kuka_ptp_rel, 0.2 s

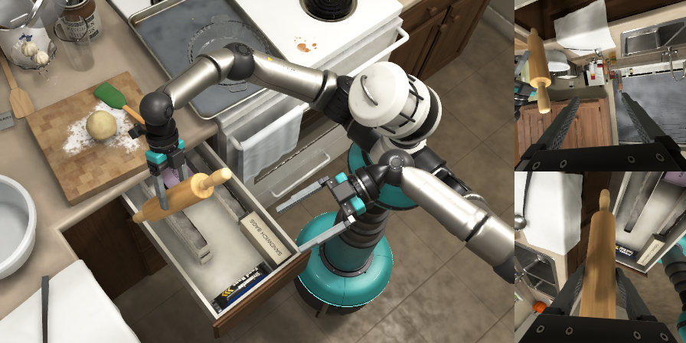R joints 119 47 -101 66 124 -88 -82, 507 -224 415, 19 43 -88, -95 -16 -28, 57. L joints 151 41 -99 129 -105 72 -95, 397 40 574, 92 -20 -33, 21 98 1, 80. Torso joints 207. Camera 744 295 1585, -32 -34 -88, -78 63 4

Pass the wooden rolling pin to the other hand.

R: PTP_REL {A1 2.67, A2 0.01, A3 -3.13, A4 0.12, A5 -3.20, A6 -1.62, A7 -6.72}
R: GRIP(47.3)
L: PTP_REL {A1 -0.10, A2 0.01, A3 -0.08, A4 0.11, A5 -0.17, A6 -0.03, A7 0.13}
SET_torso({t1 0.8})
